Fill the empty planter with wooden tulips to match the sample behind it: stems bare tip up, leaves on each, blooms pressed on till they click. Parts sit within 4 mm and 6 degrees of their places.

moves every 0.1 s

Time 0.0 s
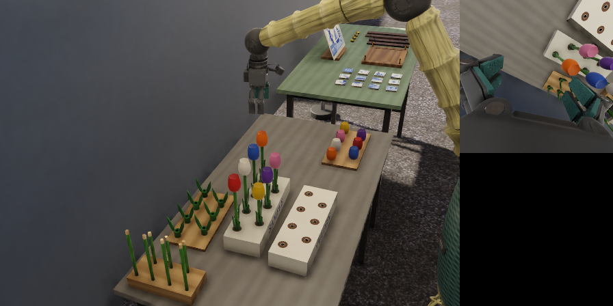C532 R517677615500600500480500402112e611576553

hold
R500498499
R500492499e500492500
R500485500e500484500
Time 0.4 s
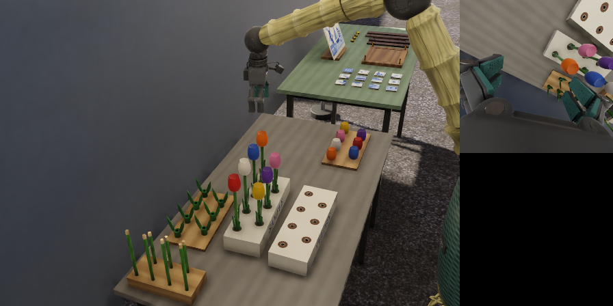C532 R517675615500600500480500402112e611575553

R500478500e500479500
R501474499e501478500
R500474499e502478499
R500478500e500479500
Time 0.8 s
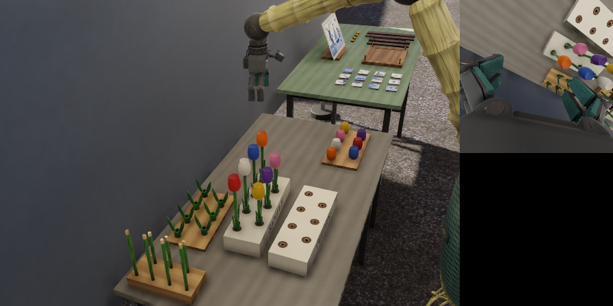C532 R517664615500600500480500402112e611565553

R500479500e500479500
R500479500e500479500
R500479499e500479500
R500478499e500479500
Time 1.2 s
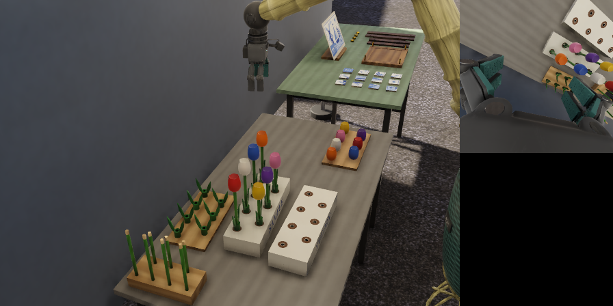C532 R517655615500600500480500402112e611556553

R500479500e500479500
R500481500e499480500
R500485500e498481501
R500491499e498486501
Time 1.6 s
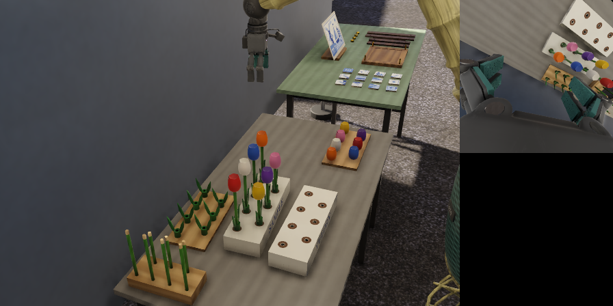C532 R517647615500600500480500402112e611547553

hold
hold
R500499500
hold
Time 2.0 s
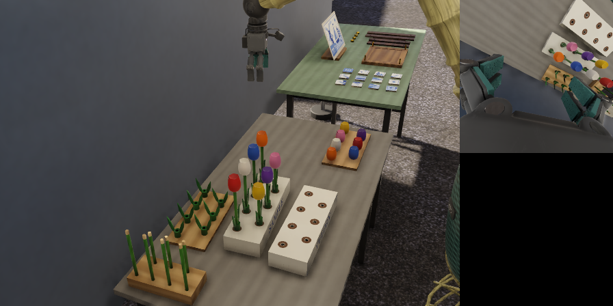C532 R517647615500600500480500402112e611546553

hold
B500500502
B500500507
B500500514
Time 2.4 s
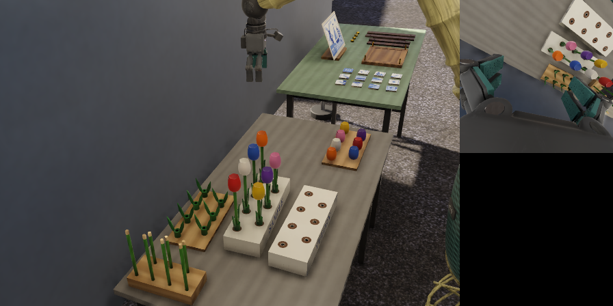C532 R515647613500600500481500402112e610546553

B500500522
R499499498 B500500529
B500500536
B500500543
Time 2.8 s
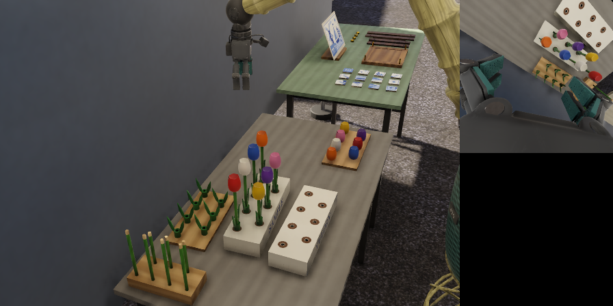C532 R502647596500600500491500400112e603546546

R500500498 B500500550
B500500555
R499499498 B500500561
B500500566
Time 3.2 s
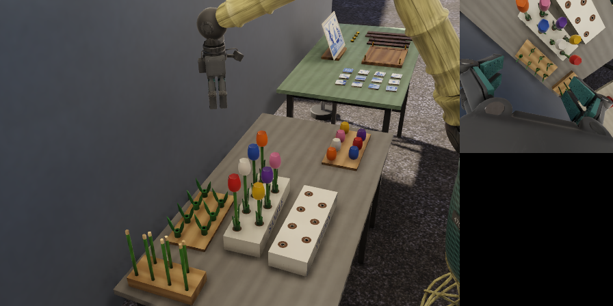C532 R484647568500600500506500400112e590546533

B500500570
B500500574
B500500578
R501499498 B500500580
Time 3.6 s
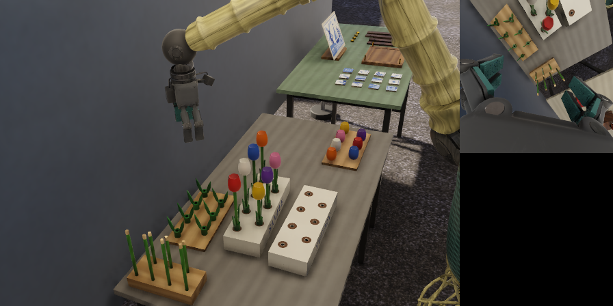C532 R464647516500600500531500405112e577546511

B500500582
B500500584
B500500584
B500500583
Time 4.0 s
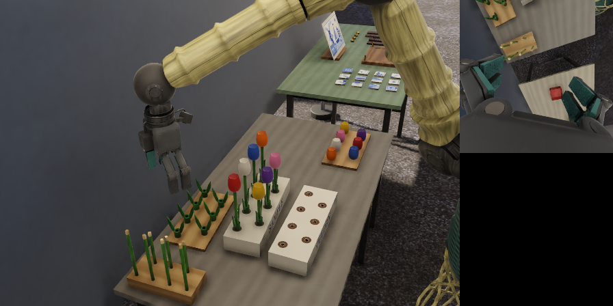C532 R458647460500600500554500416112e569546485

B500500583
B500500582
B500500579
B500500576
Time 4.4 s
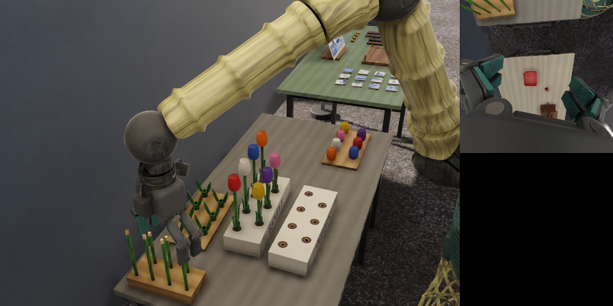C532 R466647407500600500572500431112e567546457

B500500573
B500500569
R500500501 B500500564
B500500559
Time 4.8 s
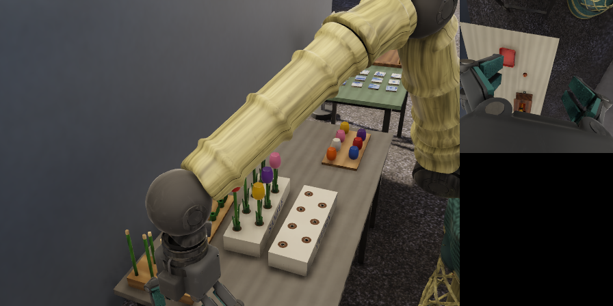C532 R482647365500600500585500447112e571546434

B500500553
B500500547
R500499501 B500500540
B500500534
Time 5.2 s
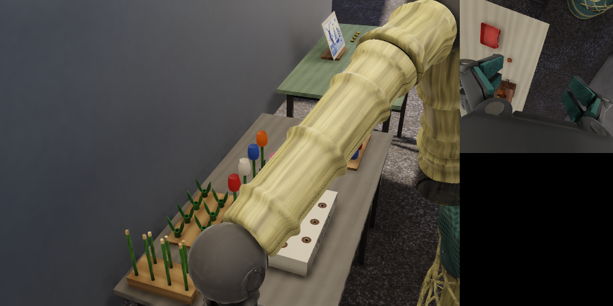C532 R497647340500600500591500459112e577546419

B500500526
R500500501 B500500519
B500500511
R499499502 B501500505
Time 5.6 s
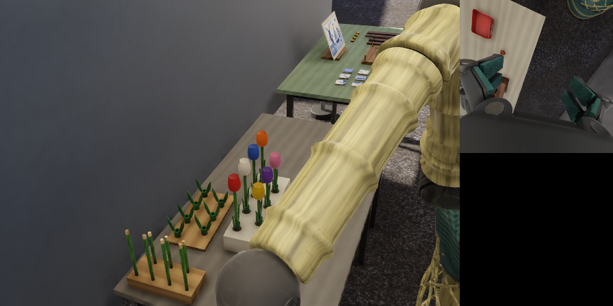C532 R503647331500600500593500464112e580546413

B507500501
B517500499
B528500499
B538500500
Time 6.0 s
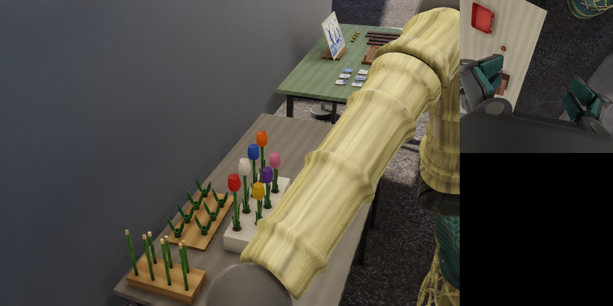C532 R500647323500600500593500464112e577546407

B547500500
B555500499
B560500500
B562500500
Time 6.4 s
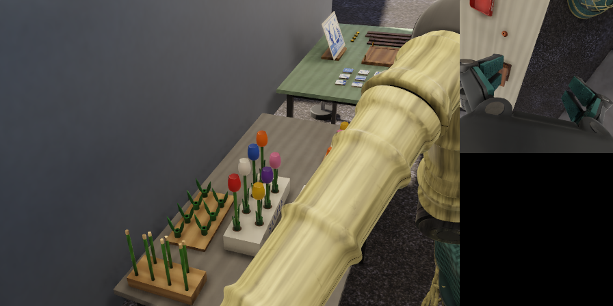C532 R491647300500600500593500464112e569546385

B563500500
B562500500
B558500500
B551500500
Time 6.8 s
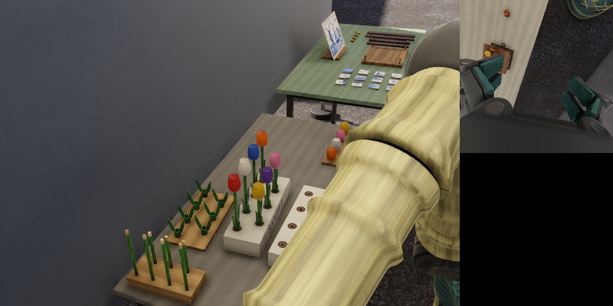C532 R481647276500600500593500464112e559546361

B543500500
B534500500
B523500500
B511500500
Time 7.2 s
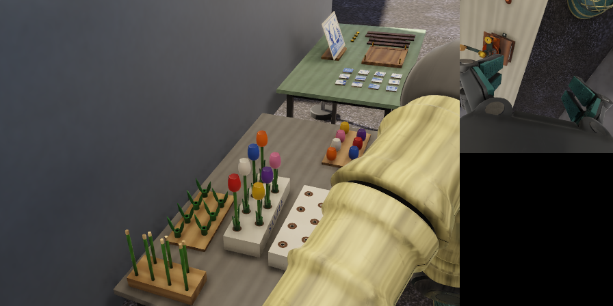C532 R477647264500600500593500464112e554546347

B503500498
B500500491
B499500482
B499500473
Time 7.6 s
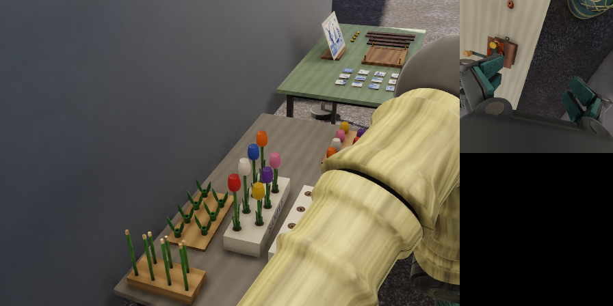C532 R472647270500600500592500460112e552546349

R499501501 B500500465
B500500457
R500499502 B500500450
B500500443
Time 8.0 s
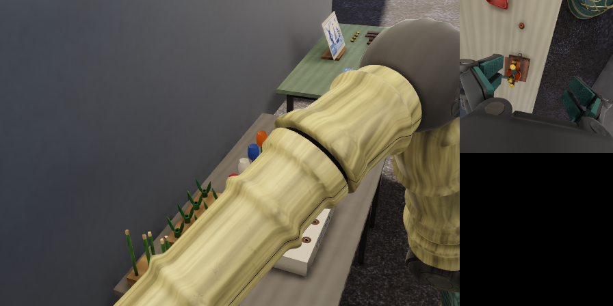C532 R456647297500600500586500448112e547546362

B500500437
R500500501 B499500432
B500500428
R501499501 B500500424
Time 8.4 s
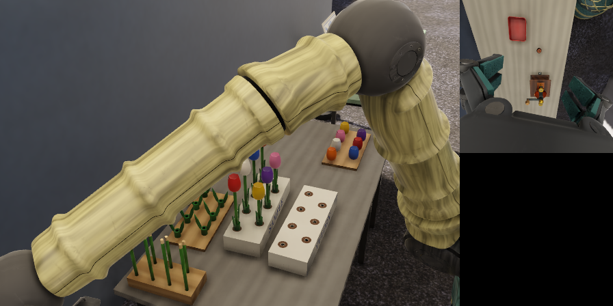C532 R440647340500600500573500432112e542546384

B500500421
B500500419
B500500417
B500500417
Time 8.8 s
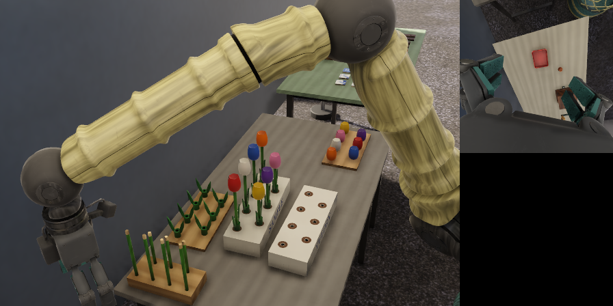C532 R432647394500600500554500416112e542546411

B500500419
B500500421
B500500423
B500500426
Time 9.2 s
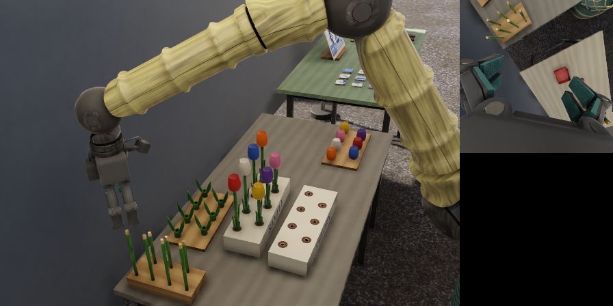C532 R437647446500600500532500405112e548546437

B500500431
B500500436
B500500442
B500500449
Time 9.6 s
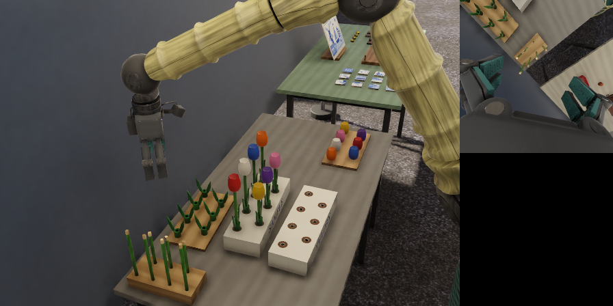C532 R450647486500600500514500401112e558546457

R500500498 B500500456
B500500463
B500500471
R499499498 B500500480
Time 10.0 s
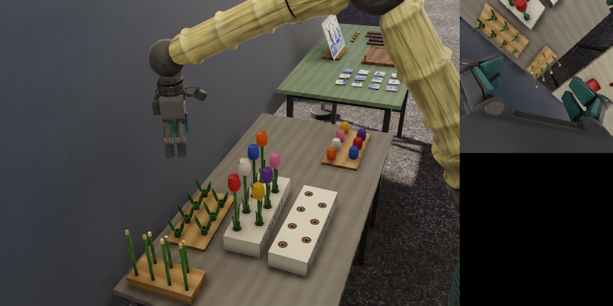C532 R461647506500600500504500400112e566546467

B500500489
R499500498
hold
hold
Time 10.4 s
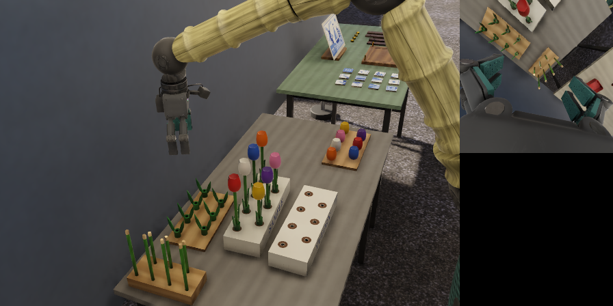C532 R462647508500600500503500400112e567546469

hold
R500500499
hold
R500500498
R500501498
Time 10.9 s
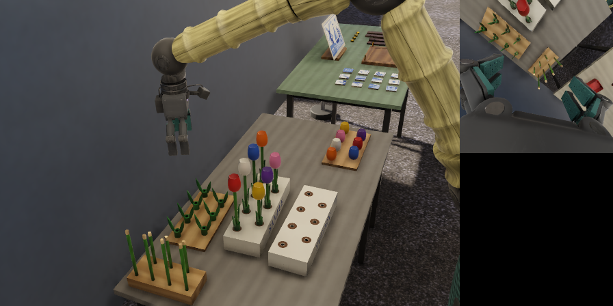C532 R461647507500600500503500400112e567546468

R500501497500501500500
R499503495
R497508487500502500500
R495515477500504500460
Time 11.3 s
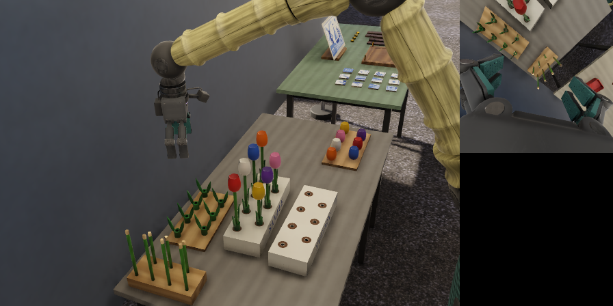C532 R461649505500600500501500400112e565546467

R492523468500506500460
R491529462500507500460
R491534463500508500460
R492536465500508500460
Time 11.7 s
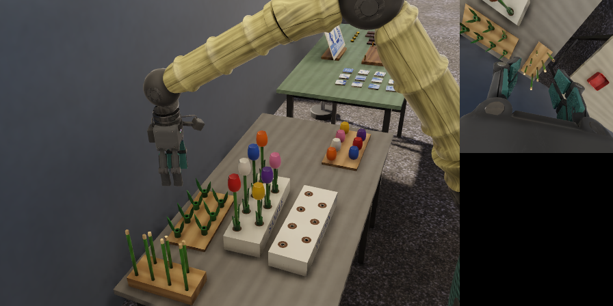C532 R457660492500600500492500400065e559550457

R493539469500508500468
R494542472500508501500
R495545477500508501500
R496545484500508500500
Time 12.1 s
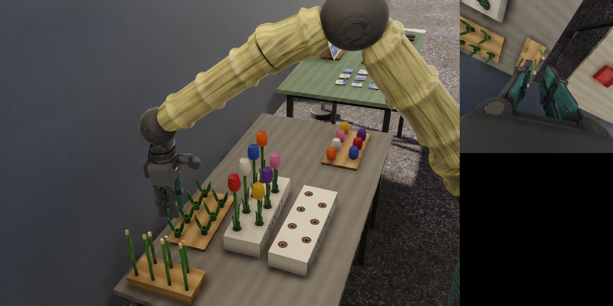C532 R454680478500600501478501402025e550556448

R498538491499506500500e482516492
R500530496499504501500
R501519499500502501500
R500512500
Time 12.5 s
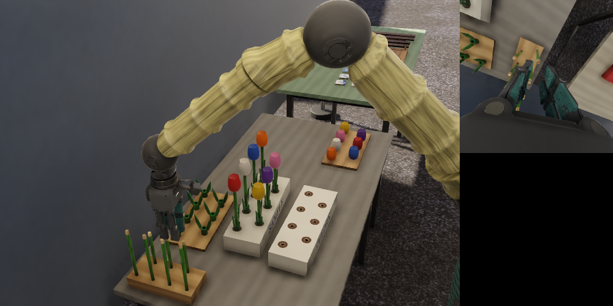C532 R453693475500600500472500404025e544562446

R500506500
hold
hold
hold
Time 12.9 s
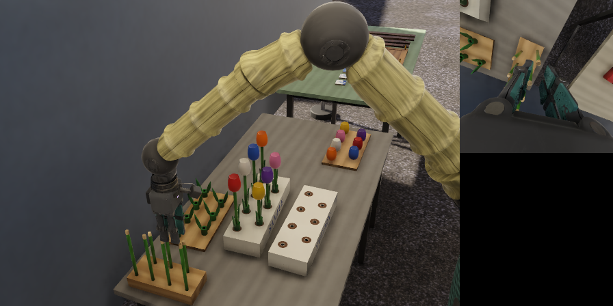C532 R453695475500600500472500404025e543563446

hold
hold
R501507500
R501515499
